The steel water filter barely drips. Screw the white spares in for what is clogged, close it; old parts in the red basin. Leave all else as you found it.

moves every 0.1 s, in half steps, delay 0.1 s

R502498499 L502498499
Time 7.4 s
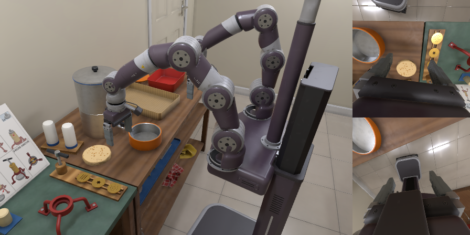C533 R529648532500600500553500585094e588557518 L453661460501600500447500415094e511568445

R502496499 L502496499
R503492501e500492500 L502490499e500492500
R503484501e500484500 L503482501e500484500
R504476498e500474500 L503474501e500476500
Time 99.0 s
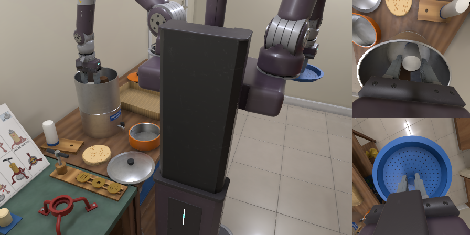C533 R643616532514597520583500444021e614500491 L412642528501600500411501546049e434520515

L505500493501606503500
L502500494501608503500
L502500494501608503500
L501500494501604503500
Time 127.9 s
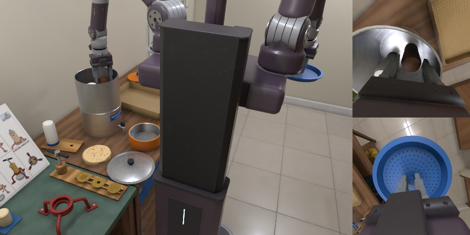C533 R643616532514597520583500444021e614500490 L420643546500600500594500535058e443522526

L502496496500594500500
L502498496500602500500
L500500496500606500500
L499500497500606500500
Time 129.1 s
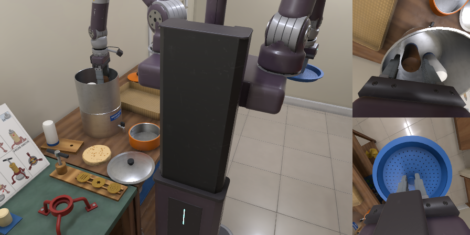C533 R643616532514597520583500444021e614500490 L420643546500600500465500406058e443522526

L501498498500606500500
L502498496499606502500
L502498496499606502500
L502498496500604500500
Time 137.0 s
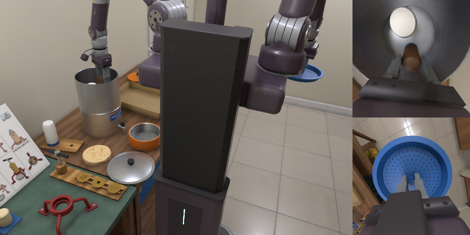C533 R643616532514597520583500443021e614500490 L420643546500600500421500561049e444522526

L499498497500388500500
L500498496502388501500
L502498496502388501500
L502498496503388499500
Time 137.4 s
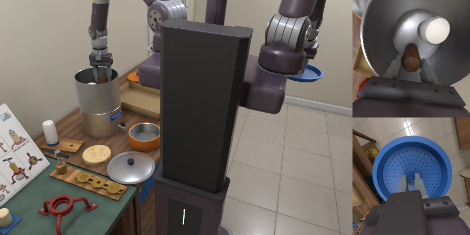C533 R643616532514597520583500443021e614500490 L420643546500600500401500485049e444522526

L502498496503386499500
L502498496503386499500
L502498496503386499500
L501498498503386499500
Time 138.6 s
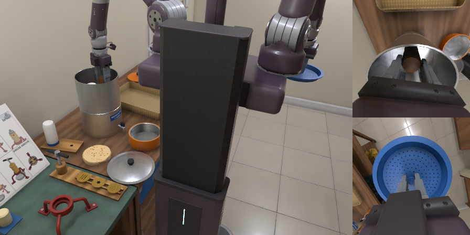C533 R643616532514597520583500444021e614500490 L420642545501600499583499444049e444522526

L501496498504386502500
L500494500502392501500
L500494500502416501500
L501494498501444503500
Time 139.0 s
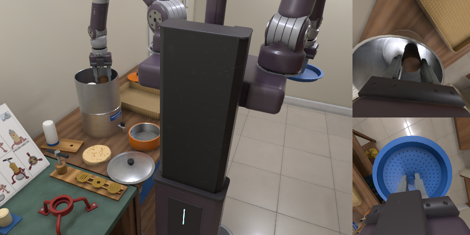C533 R643616532514597520583500444021e614500490 L420642545501600499597499523049e444522526

L501494498501472503500
hold
hold
L502498496500500500500
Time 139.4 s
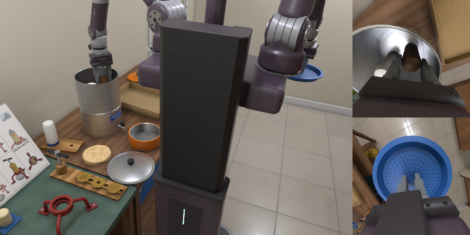C533 R643616532514597520583500443021e614500490 L420642546501600500588499547049e444522526

hold
hold
hold
L501496498501524503510
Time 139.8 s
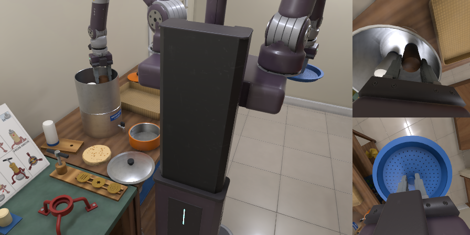C533 R643616532514597520583500444021e614500490 L420642546501600500588499547049e444522526

L501494498501550503509
L502494496500576500500
L502498496500594500500
L501500498500602500500
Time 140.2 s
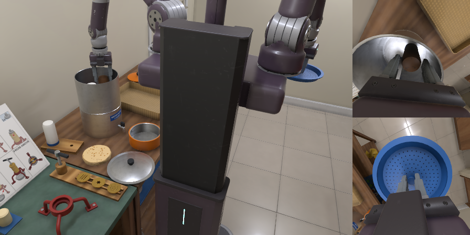C533 R643616532514597520583500444021e614500490 L420642546500600500600500498058e444522525

L501498498500606500500
L502498496500606500500
L502498496499604502500
L502498496499606502500
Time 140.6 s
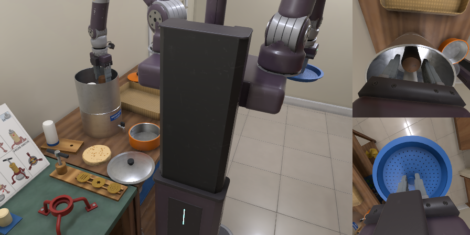C533 R643616532514597520583500444021e614500490 L420642546500600500577499436058e444522525

L501498498500606500500
L501498498500606500500
L500498496500606500500
L502498496500606500500
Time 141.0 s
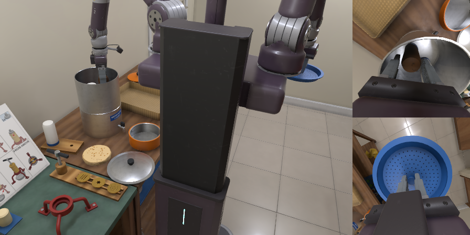C533 R643616532514597520583500443021e614500490 L420642546500600500509500400058e444522526

L502498496500604500500
L501498498500606500500
L501498498500606500500
L502498496499604502500
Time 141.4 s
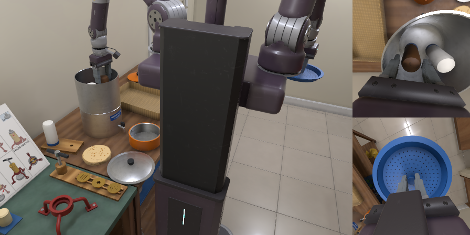C533 R643616532514597520583500444021e614500490 L420642546501600500437500423058e444522525

L502498496499606502500
L501498498500606500500
L501498498500604500500
L500498496500604500500
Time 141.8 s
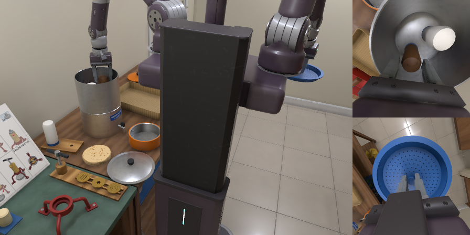C533 R643616532514597520583500444021e614500490 L420642546501600500400501499058e444522525

L500498496499606502500
L502498496499606502500
L501498498500600500500
L501498498500576500500
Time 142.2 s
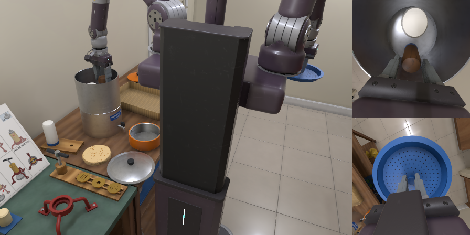C533 R643616532514597520583500444021e614500490 L420642546500600500427501568058e444522525

L501500498502548501485
L502498496502524501500
L502498496500504500500
L502498496500472500500
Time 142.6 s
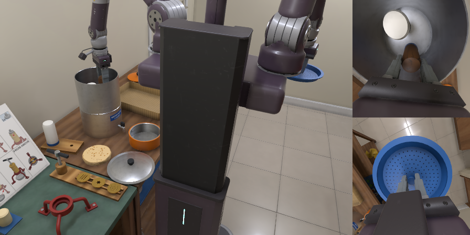C533 R643616532514597520583500443021e614500490 L420642546500600500444500583049e444522525

L502498496500438500492
L502498496500410500500
L502498496500396500500
L502498496500388500500
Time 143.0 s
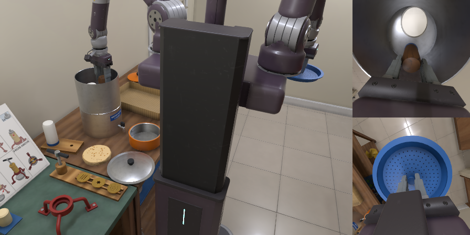C533 R643616532514597520583500443021e614500490 L420642546500600500407500537049e444522526

L502498496501388498500
L502498496503386499500
L502498496503386499500
L502498496503386499500
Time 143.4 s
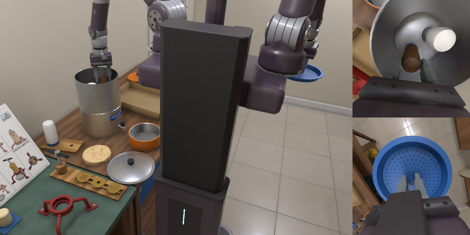C533 R643616532514597520583500443021e614500490 L420642546500600500410500456049e444522525

L502498496501386498500
L502498496503386499500
L502498496503388499500
L501498498503388499500
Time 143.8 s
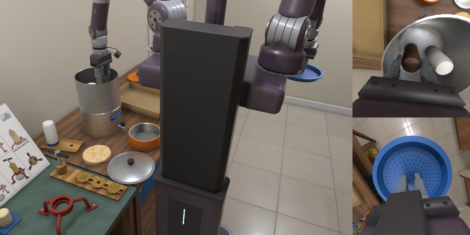C533 R643616532514597520583500443021e614500490 L420642546500600499472499404049e444522526

L501498498503386499500
L501498498503386499500
L501498498503386499500
L501498498504386500500
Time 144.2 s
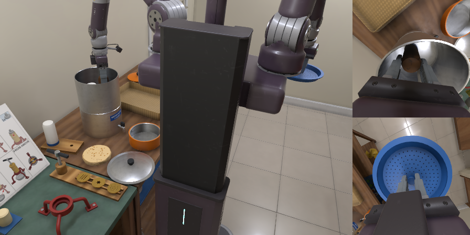C533 R643616532514597520583500444021e614500490 L420642546501600499552499415049e444522526

L501496498504388502500
L501496498502386501500
L501496498502386501500
L501496498502388501500
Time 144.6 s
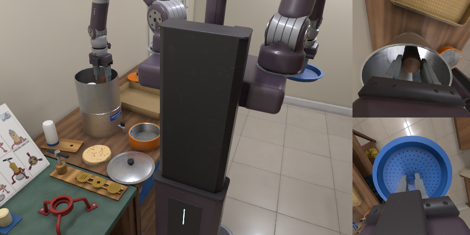C533 R643616532514597520583500444021e614500490 L420642546501600499598499482049e444522525

L501494498502392501500
L501494498502416501500
L502494496502444501500
L502494496502472501500
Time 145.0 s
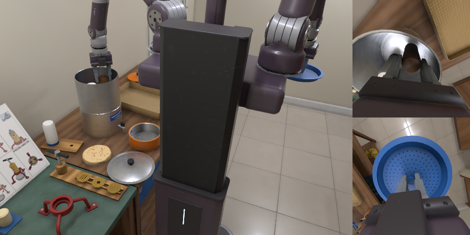C533 R643616532514597520583500444021e614500490 L420642546501600500591499542049e444522525

L501492498500488500500
L501490498
hold
L502494496
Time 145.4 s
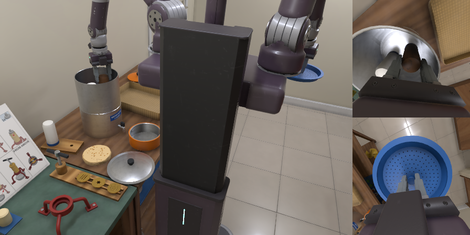C533 R643616532514597520583500444021e614500490 L420641546501600500588499547049e444521525

hold
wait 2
L502476496500498500500
L502454496
L501428498502496501500
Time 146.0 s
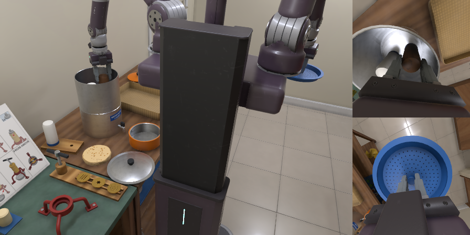C533 R642616532514597520583500444021e614500490 L420638546501600500588499548049e445517524

L502410496500496500500
L502398496
L502396496
L501398498
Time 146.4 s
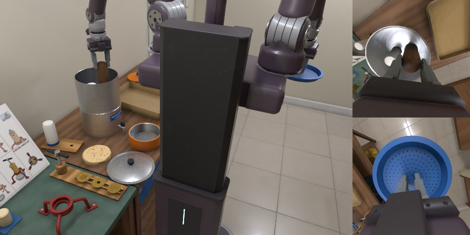C533 R643616532514597520582500443021e614500490 L420620546500600500587500549049e452503519

L501406498
L501426498
L502448496
L499470497
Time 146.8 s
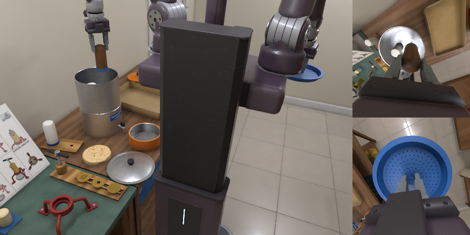C533 R643616532514597520583500444021e614500490 L420604546501600500587500549049e457495515

hold
hold
hold
B501500500
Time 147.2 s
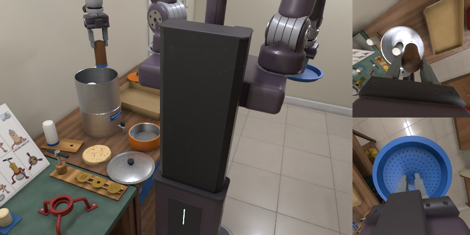C533 R643616532514597520583500443021e614500490 L420600546501600500587500549049e458494514

B508500500
B520499500
B534499500
L509498510499500502500 B546499500
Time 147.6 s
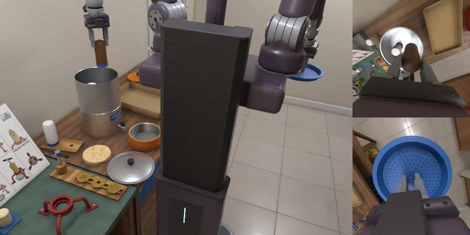C533 R644615535514597521583500443021e617500497 L421600549501600500587499549049e461494521

B553498500
B555498501
B552498501
B546499500
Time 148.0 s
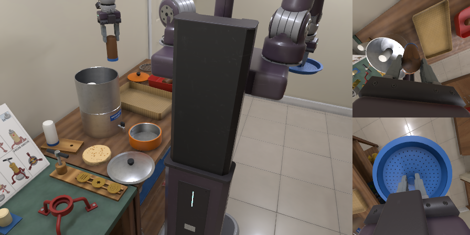C533 R653616556514597520583500444021e624500513 L430601569500600499587500549049e468494536

B535499500
L497496488 B520500500
hold
hold
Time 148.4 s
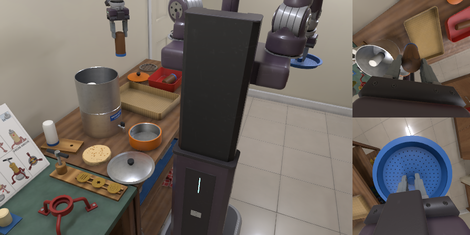C533 R659616570514597520583500444021e630499527 L436601583500600499587500549049e474493550

hold
hold
hold
hold
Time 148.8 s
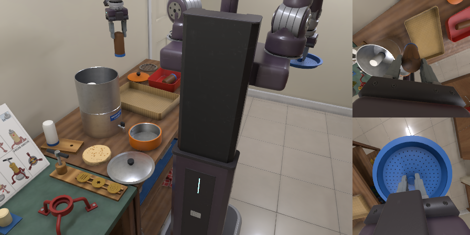C533 R658615568514597521583500444021e630500527 L435600581500600500587499549049e473493550

hold
hold
hold
hold
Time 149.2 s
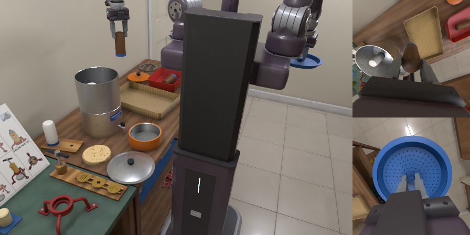C533 R658616569514597520583500444021e630500527 L436601582500600500587500549049e474494550

L511496511500508500500
L522496529500518500500
L530496546500528500500
L538498553500534500500
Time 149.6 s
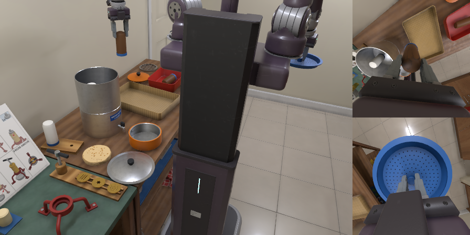C533 R658616569514597520583500444021e630500527 L438600586500600500591500542049e475494553

L541500557502536501500
L538502558502536501500
L540504559502538501500
L540510559501538498500
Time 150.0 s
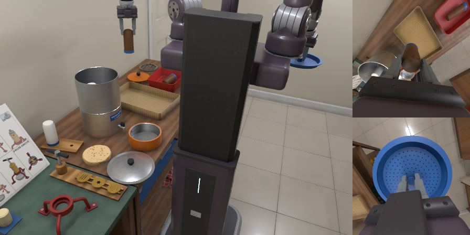C533 R658616569514597520583500444021e630500527 L446601599500600499599500516049e479496560

L540514559501536498500
L540520559502536501500
L543526566508536506500
L545534572514534508500
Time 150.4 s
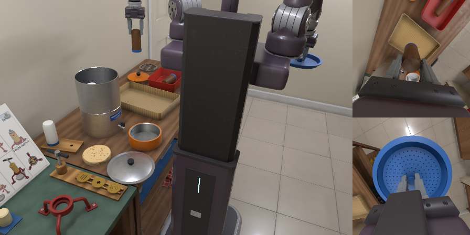C533 R658616569514597520583500444021e630500527 L455606613499600500599501489049e483502569

L547544574516530509500
L546552576518530510500
L543560573520528509500
L542566570520526509500
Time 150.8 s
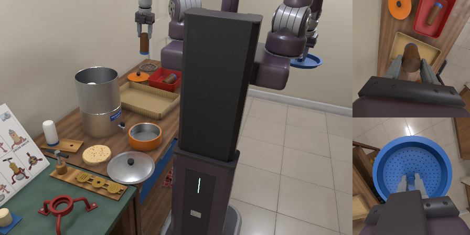C533 R658616569514597520583500444021e630500527 L464616629494599512594510467049e487511578

L541568567519526510500
L542570566519526510500
L542570566520524509500
L541570567520522509500
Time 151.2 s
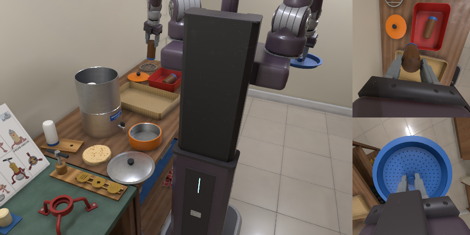C533 R658616569514597520583500444021e630500527 L473632644491596526585521452049e492525586

L541568567520522509500
L542568566520522509500
L540564563520520509500
L537558557518518508500
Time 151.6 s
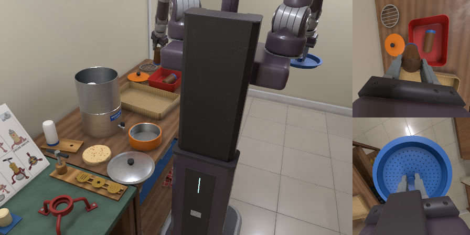C533 R658616569514597520583500444021e630500527 L481648659490591540575533443049e497543592

L526540541515512506500
L516524524511508505500
L509510510
L503502503
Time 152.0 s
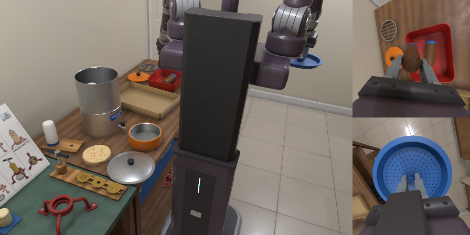C533 R658616569514597520583500444021e630500527 L486656667490587548569541440049e499553593

hold
hold
hold
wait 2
L499494497
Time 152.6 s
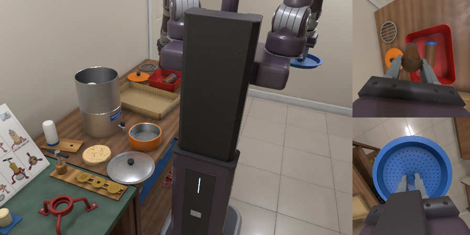C533 R658616569514597520583500444021e630500527 L486657668490587549569542440049e500554593

hold
hold
hold
L500522496
L500550496
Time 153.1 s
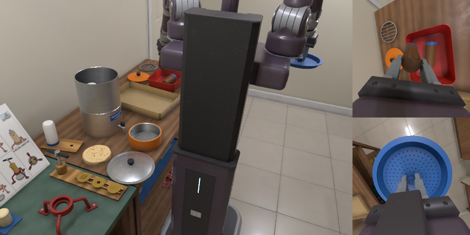C533 R658616569514597520583500444021e630500527 L486657668490587549569542440049e499556593

L499574493
L500576496503500499504
L500566496
L498546495502500501506
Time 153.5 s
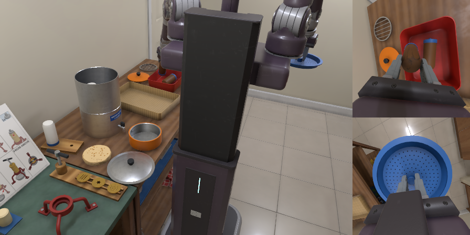C533 R658616569514597520583500444021e630500527 L486673667491587549569541440049e499572592

L494534489
L491526481
L484518476
L478514471
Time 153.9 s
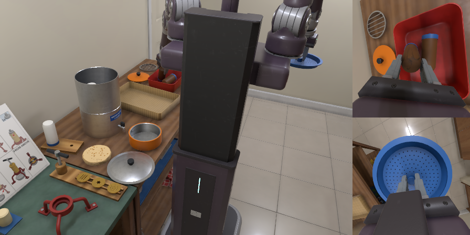C533 R658616569514597520583500444021e630500527 L485680665490586550568542440049e498578590

L473520467
Re497502501 L472524468e483526478
L473530471
L472534473e486544468
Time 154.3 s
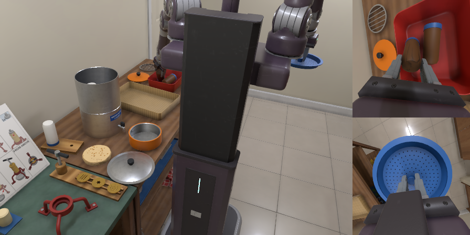C533 R659616569514597520583500444021e630500527 L480682660489585551568544442049e496579588

L476536475e487540479
L481532479e488536482
L488516486e494522489
L496504489
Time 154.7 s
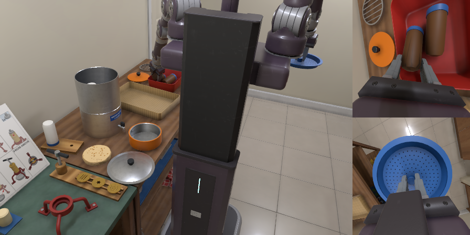C533 R658616570514597520583500444021e629500527 L474689656490586550569542441049e493588581

hold
hold
L500498496498500499515
hold
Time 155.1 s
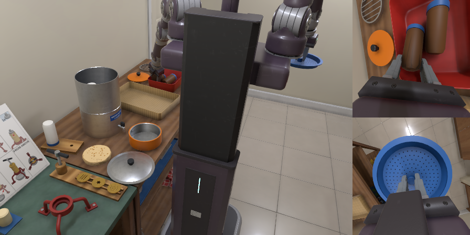C533 R658616569514597520583500444021e629500527 L474689656490586550569542441049e493589581

hold
hold
hold
hold
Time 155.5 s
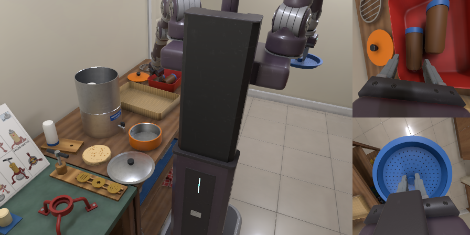C533 R658616569514597520583500444021e629500527 L474689656490587549569541440064e493588581

L500480496493496497500
L501460494485492494500
L502440494477490492500
L503428488469488491500
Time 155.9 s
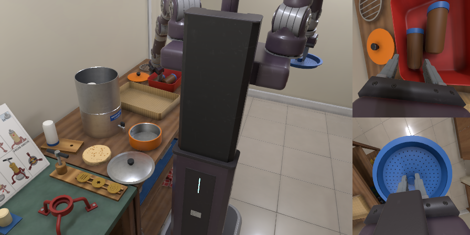C533 R658616569514597520583500444021e629500527 L474684655491590543572535440064e492576588

L500422480467484490500
L497422472469482491500
L495416461476476490500
L494410447482470490500
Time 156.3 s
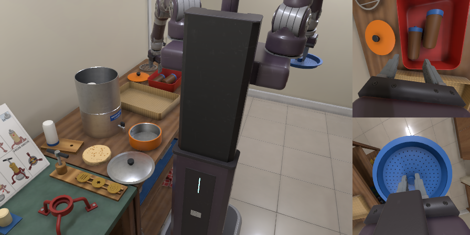C533 R658616569514597520583500444021e629500527 L474668651494597522581518444064e490558593

L492410438489466491500
L492414431491464492500
L493416430488464493500
L491416431488464493500
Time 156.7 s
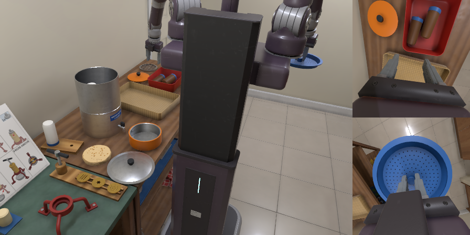C533 R658616569514597520583500444021e629500527 L473650639496599513593509464064e488535589

L492418433488464493500
L492420433488464493500
L493424436489466495500
L495430441491468496500
